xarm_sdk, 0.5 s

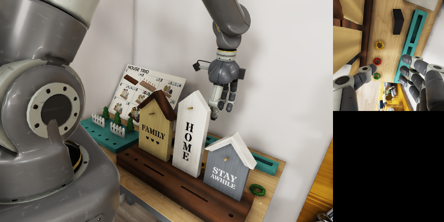R 617 93 239, 11 5 -99, 91 39 12, 56, tips 0 -41 176, 30 39 178, 0 39 178, -30 39 178. Base. Camera 41 -315 492, 60 71 -38, 78 -62 8
arm.set_servo_cartesian([617.2, 93.1, 239.1, 173.0, 0.1, 113.1])
arm.set_gripper_position(314)
arm.move_thumb(0.0, -40.9, 175.7)
arm.move_index(30.3, 38.8, 177.9)
arm.move_middle(0.0, 38.7, 178.0)
arm.move_ring(-30.3, 39.0, 178.0)
base.move(0.0, 0.0, 0.0)

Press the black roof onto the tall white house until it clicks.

arm.set_servo_cartesian([621.7, 194.5, 166.3, 172.3, -0.2, 116.3])
arm.set_gripper_position(318)
arm.move_thumb(0.0, -41.5, 175.7)
arm.move_index(30.3, 39.2, 177.9)
arm.move_middle(0.0, 38.6, 178.1)
arm.move_ring(-30.3, 39.4, 178.0)
base.move(-0.1, 0.0, 0.0)
